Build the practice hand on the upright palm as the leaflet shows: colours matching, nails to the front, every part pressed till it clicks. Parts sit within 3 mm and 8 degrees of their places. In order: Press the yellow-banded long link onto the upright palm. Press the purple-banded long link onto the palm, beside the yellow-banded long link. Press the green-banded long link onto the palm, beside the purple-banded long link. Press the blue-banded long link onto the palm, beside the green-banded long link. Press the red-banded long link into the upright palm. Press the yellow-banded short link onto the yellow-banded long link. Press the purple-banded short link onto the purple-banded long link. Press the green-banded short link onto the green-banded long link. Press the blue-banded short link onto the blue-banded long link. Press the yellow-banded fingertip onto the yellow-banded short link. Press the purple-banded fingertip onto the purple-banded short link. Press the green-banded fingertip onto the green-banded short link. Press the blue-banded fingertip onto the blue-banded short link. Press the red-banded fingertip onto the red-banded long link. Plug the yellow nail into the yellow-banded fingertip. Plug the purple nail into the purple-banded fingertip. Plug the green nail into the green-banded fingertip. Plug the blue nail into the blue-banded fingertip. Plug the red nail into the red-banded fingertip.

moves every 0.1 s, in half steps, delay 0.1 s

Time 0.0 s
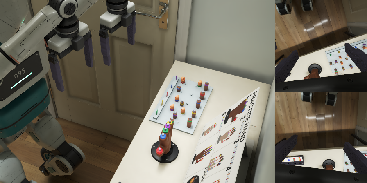C545 R450700470500600500558500582128e396667430 L485701502500600500558500582128e471669567

hold
R500496500 L500496500
R500488500e500488500 L500488500e500488500
R500476500e501474498 L500476500e500474500
R500464500e501462498 L500464500e502462501
R500454500e499456502 L500456500e500456500
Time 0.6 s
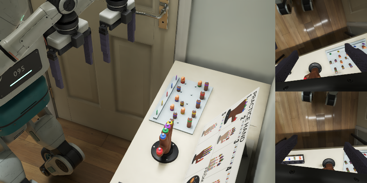C545 R450696470500600500558500582128e396664431 L485697502500600500558500582128e471666567

R500446500e499454506 L500446500e497454496
R500448500e499456506 L500448500e497456496
R500456500e499458502 L500456500e498458499
R500464500e501460498 L500462500e501460503
R500460500e500458500 L500458500e500458500
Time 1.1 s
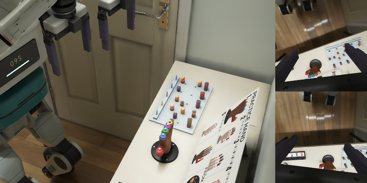C545 R450683470500600500558500582128e396652432 L485684502500600500558500582128e471654567

R500460500e500458500 L500460500e500460500
R500460500e500460500 L500462500e500460500
R500460500e500460500 L500462500e500460500
R500460500e500460500 L500460500e500460500
R500462500e501462498 L500460500e500460500
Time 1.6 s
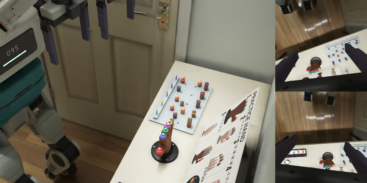C545 R450670470500600500558500582128e396638432 L485672502500600500558500582128e471641567

R500462500e501460498 L500460500e500460500
R500460500e500460500 L500460500e500460500
R500460500e500460500 L500462500e502462501
R500462500e501460498 L500464500e502462501
R500470500e501462494 L500470500e503462504
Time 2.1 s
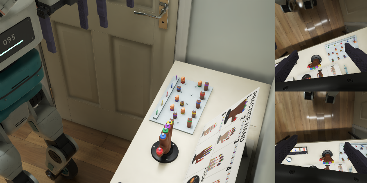C545 R450661470500600500558500582128e396630431 L485662502500600500558500582128e471632567

R500482500e499474493 L500480500e502472505
hold
hold
hold
hold
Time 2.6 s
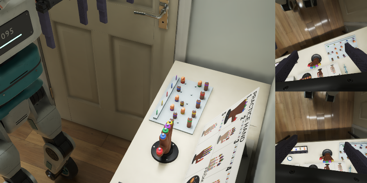C545 R450658470500600500558500582128e396624430 L485659502500600500558500582128e471626567

R500498500
B503500496
B511500485
B521499470
L504502493 B532499455
B540498444
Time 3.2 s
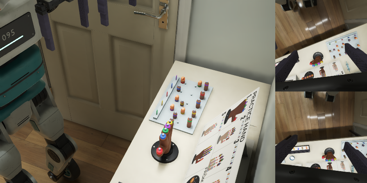C545 R452657464500600500561500579128e396624427 L487659495500600499561500579128e477626560

R500500496 B546497436
B550497431
L499500497 B551497428
B549497430
B545497435
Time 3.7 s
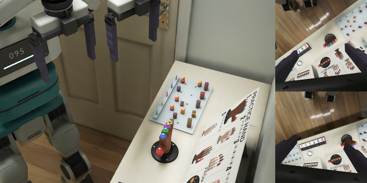C545 R456657427500600500579500562128e393624405 L499659448500600500579500562128e504626515

B540498444
B532498455
B522499468
B511500483
R501498507 L500498509 B503500498
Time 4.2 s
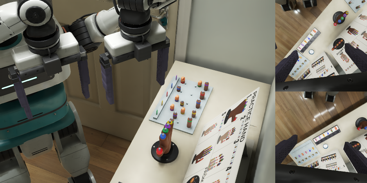C545 R453657398500600501589500545128e387624389 L499659410500600501589500545128e517626475

R502498505 B499500512
L501498503 B499500525
B500500536
R502500501 L503500499 B501500547
B501500556
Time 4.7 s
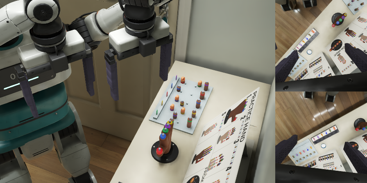C545 R458657401500600500586500550128e392624388 L502659416500600500586500550128e517626481

R503500504 L503500504 B501500564
B500500570
L499500502 B500500575
B500500576
B500500576
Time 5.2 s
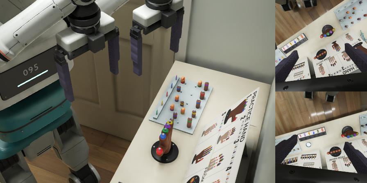C545 R474657418500600500571500570128e414624389 L514659444500600500571500570128e512626510

B500500573
B500500568
B500500562
B500500554
B500500544
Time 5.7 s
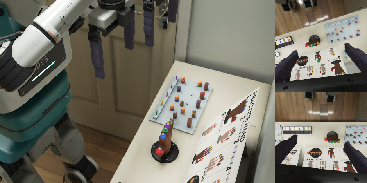C545 R487657442500600500548500588128e439624398 L517659478500600500548500588128e495627543

L499500497 B500500532
R499500497 B500500520
B500500508
L502500496
hold
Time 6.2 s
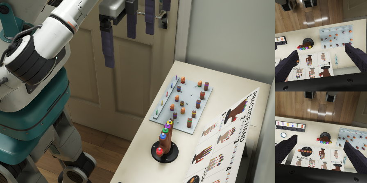C545 R489657449500600500540500591128e444624400 L517659488500600500540500591128e491626549

R501500498 L500500500
hold
hold
hold
R492500482e488492480 L509522500500488500460e496500507
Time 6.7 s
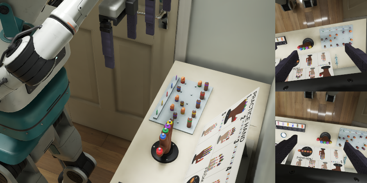C545 R489657449500600500541500591128e444624400 L517659488500600500541500591128e491626549

R481500463e473484461 L520546501500476500460e495502513
R470500441e454474441 L530570500500468500460e503514515
R464500428e438468433 L537588499500462500500e514526517
R459498419e429470433 L542598502500458500500e517530516
R457498416e433484435 L542598502498456499460e517530511
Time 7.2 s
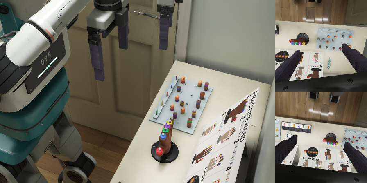C545 R482657435500600500541500591128e434619388 L524676488500600500514500599102e492629552

R458500414e433490439 L542598502498452499460e520534509
R457500416e438498442 L542598502500450500460e525538504
R459498419e448508445 L542600502500448500475e522536501
R463500426e457514450 L542600502499448497500
R471500444 L543598500499448497500
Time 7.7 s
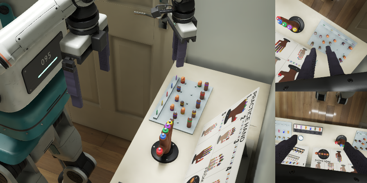C545 R471657412501600501540499591128e417617371 L535704488499600500468499595027e497638553

R481500463 L542598502500446500500
R492500482 L544600503500448500500
L544600503499450497500
L543598500499454497500
L542596502498456499500e525558484
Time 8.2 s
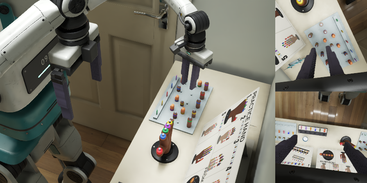C545 R467657405500600500541500591128e411620365 L547731489500600501427499568027e504648549

L536596501498460499500e522558485
L529594502499466497500e517550484
L519572499499474497500e513536484
L507550499498482499500e507522490
L503524499500490500500
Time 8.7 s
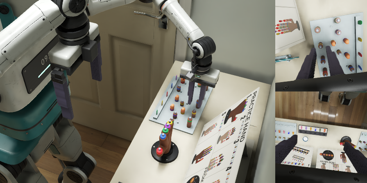C545 R468657405500600500541500591128e412620365 L555754489500600500409500541027e509661544

hold
hold
hold
hold
L501514503499502497500
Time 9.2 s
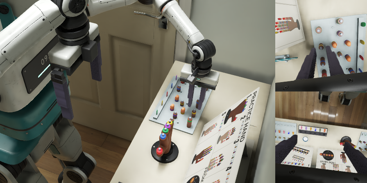C545 R467657405500600500541500591128e412620365 L555756489499600500408499539027e510662543

L501530503
L499542502
L500544500
L500538500
L500530500
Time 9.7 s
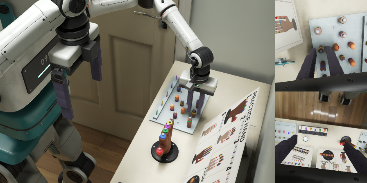C545 R468657405500600500541500591128e412620365 L555765490500600500408500540027e510666542

L500520500
L500510500
hold
hold
L500500500500500500473
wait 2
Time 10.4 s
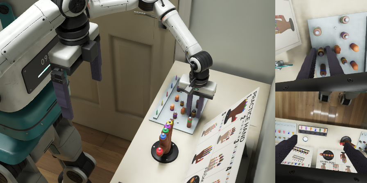C545 R467657405500600500541500591128e412620365 L555769490501600500408501540027e511669541

hold
hold
hold
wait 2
L500482500
L500460500
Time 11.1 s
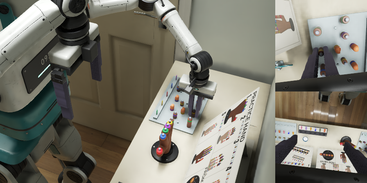C545 R468657405500600500541500591128e412620365 L555769490501600500408501540014e511669541

L499436497
L493422492
L479424475
L463432455e495460488
L451440440e497460476
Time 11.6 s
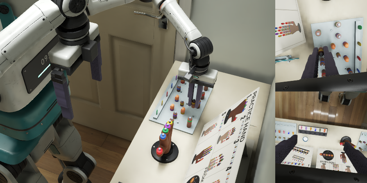C545 R467657405500600500541500591128e412620365 L552751486501600500408501540014e509661544

L443446433e498464470
L442450430e498468465
L442452430e498470462
L442462430e499476459
L443474433e499478456
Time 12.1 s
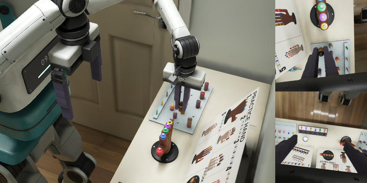C545 R467657405500600500541500591128e412620365 L537736467501600500408501540014e508651536

L456490447
L470500463
L485504481
hold
L500500500
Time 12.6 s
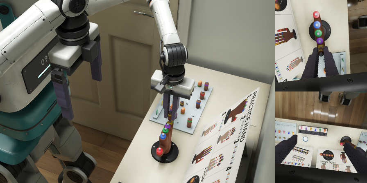C545 R467657405500600500541500591128e412620365 L528735457501600500408501540014e508648527

hold
hold
L502508501
L502516501
L502516501
L500512500
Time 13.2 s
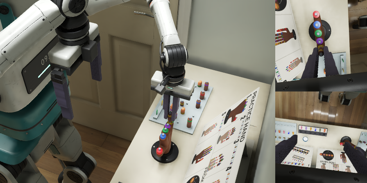C545 R467657405500600500541500591128e412620365 L528736457501600500408501540014e508649527

L500510500
L500512500
L500512500
L500510500
hold
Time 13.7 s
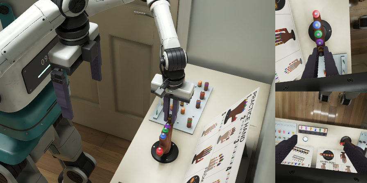C545 R467657405500600500541500591128e412620365 L528739457501600500408501540014e509650526

L500510500
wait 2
L500504500
L500498500
L500496500
hold
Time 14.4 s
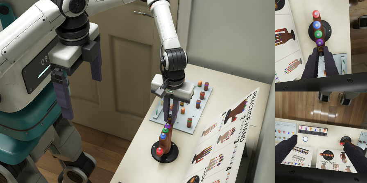C545 R468657405500600500541500591128e412620365 L528739457500600500408500540014e509650526

hold
L500498500500500500514
L500500500500500500513
hold
hold
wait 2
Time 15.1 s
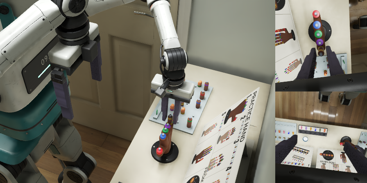C545 R468657405500600500541500591128e412620365 L528739457500600500408500540027e509650526

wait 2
L500476500
L500454500500498500500
L501444503500496500500
L503448506500494500500
L515466522500492500500e492482519
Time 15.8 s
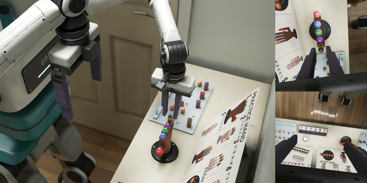C545 R467657405500600500541500591128e412620365 L528731457500600500408500538027e508647528

L527490542500490500500e495494531
L539510562500486500500e498508546
L549522578502486501500e498518555
L554528586502484501500e496520554
L556530587500482500500e494522554
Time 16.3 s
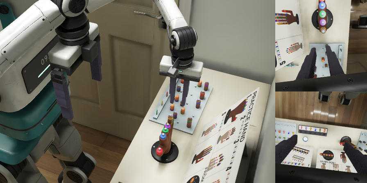C545 R467657405500600500541500591128e412620365 L538730473500600500404500527027e506648541

L556530587500482500500e494522549
L556530587500482500500e494522545
L557530585501482498500e494526540
L556530587501482498500e495536538
L556530587500482500500e495538534
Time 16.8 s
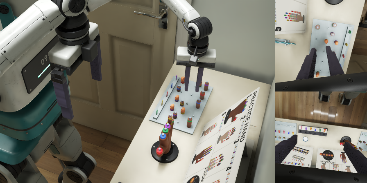C545 R467657405500600500541500591128e412620365 L551737494500600500401500512027e505654551

L556530587500484500500
L556530587501484498500
L555532584501484498500
L548538576501486498500
L539544562501488498500
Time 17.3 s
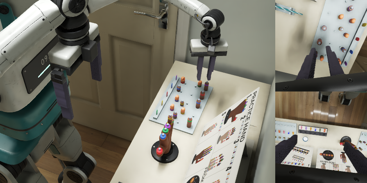C545 R467657405500600500541500591128e412620365 L566745518500600499400500496027e504662557

L526546537501492498500
L511540513501494498500
L504522502
hold
L500500500
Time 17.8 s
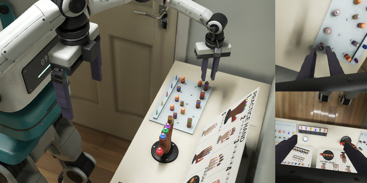C545 R468657405500600500541500591128e412620365 L572756527500600500401500488027e506668556

hold
L500504500
L500520500
L500538500
L498546499
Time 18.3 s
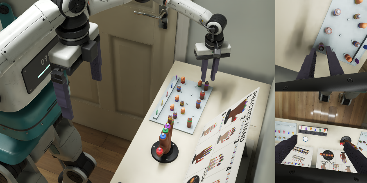C545 R467657405500600500541500591128e412620365 L572759527501600500401501488027e506670555

L500540500
L500526500
L500512500500500500500
L500504500
hold
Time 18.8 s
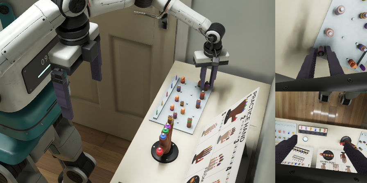C545 R467657405500600500541500591128e412620365 L572766527500600500401500488027e507673554

L500500500500500500473
hold
hold
hold
hold
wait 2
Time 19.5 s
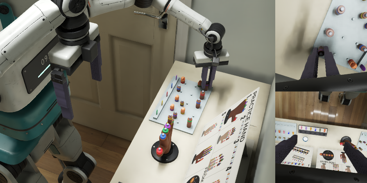C545 R467657405500600500541500591128e412620365 L572766527500600500401500488016e507673554

hold
L500482500
L500460500e498474504
L499436497
L496424491502502501500
L483430473502506501500
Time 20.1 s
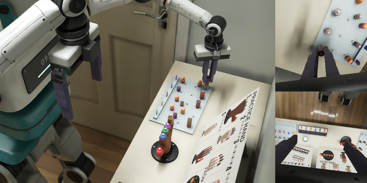C545 R467657405500600500541500591128e412620365 L572756526501600500401501488016e506668555

L467444451499510502500
L457456432499514502500
L451462422500516500500
L448464415502516501500
L446464414499518502500
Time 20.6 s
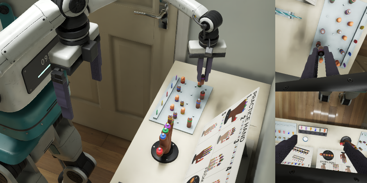C545 R467657405500600500541500591128e412620365 L560741508501600501400501502016e504659556

L448464415499520502500e504474475
L447464417499520502500e506470467
L447464417499520502500e506472463
L448464415499520502500
L447464417499520502500
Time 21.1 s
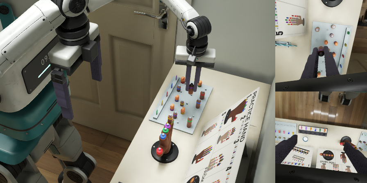C545 R467657405500600500541500591128e412620365 L547732487501600500402500519016e505653549

L448464415500518500500
L448468415500518500500
L446472414499516502500
L448482415499514502500e503482440
L451494422500512500500e502484437
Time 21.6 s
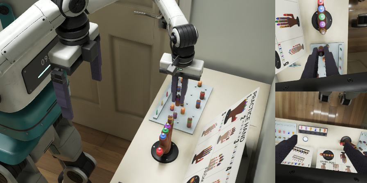C545 R467657405500600500541500591128e412620365 L533724464500600500406500535016e507648535

L461502438500508500500e501492448
L474506459
L488504480
L497500494497500501500
hold
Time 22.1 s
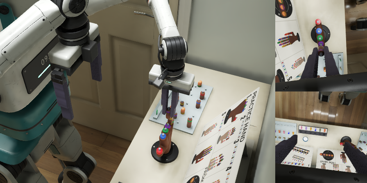C545 R468657405500600500541500591128e412620365 L525724451500600501408500539016e507646523

hold
L500518500
L500536500
L502540501
L502532501
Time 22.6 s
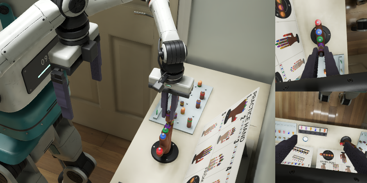C545 R467657405500600500541500591128e412620365 L525729451500600500408500539016e508648523

L500522500
L500514500
L500512500
L500512500
L500512500
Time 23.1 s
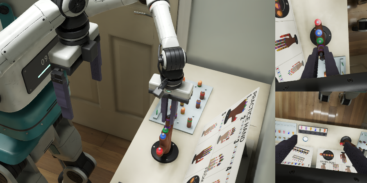C545 R467657405500600500541500591128e412620365 L526734451500600500408500539016e509650523

L500510500
hold
L500510500
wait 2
L500504500
L500498500
hold
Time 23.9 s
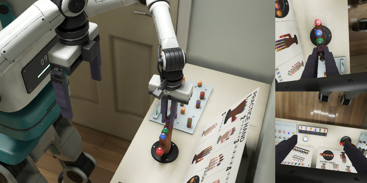C545 R467657405500600500541500591128e412620365 L526735451500600500408500539016e509651523

L500496500
hold
hold
L500498500500500500515
L500500500500500500511
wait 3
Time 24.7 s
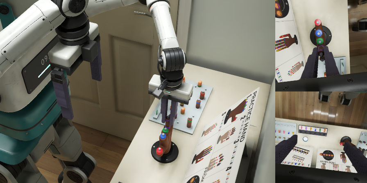C545 R467657405500600500541500591128e412620365 L526735451500600500408500539022e509651523

hold
hold
hold
L500476500
L502452501
L507442508
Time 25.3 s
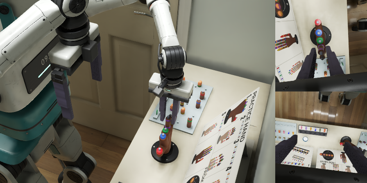C545 R468657405500600500541500591128e412620365 L526729451500600500408500539027e509649524

L516452517e491476513
L531476535
L548504551
L556538560
L558562561
